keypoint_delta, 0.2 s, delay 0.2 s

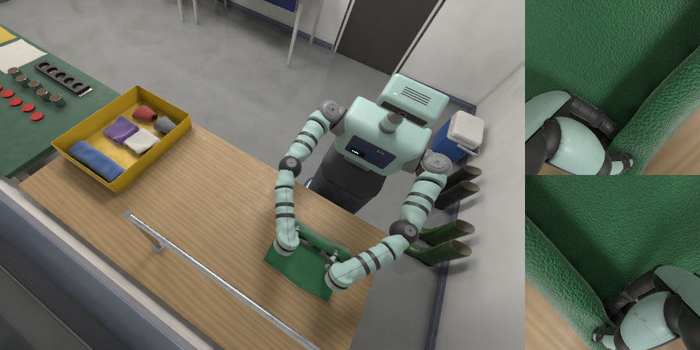R 248 988 341, 51 36 78, -19 93 -30, 6, tips 12 30 105, 17 49 105, 3 49 106. L 397 988 242, 51 36 78, 20 -93 30, 6, tips 13 -29 105, 18 -48 106, 3 -48 106. Base. Camera 1832, 8 85 52, 100 -10 0

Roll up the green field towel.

R497501495497516496498504499t501507498i500494498m500496499 L498501496496516496498504499t500493498i499506498m500504498
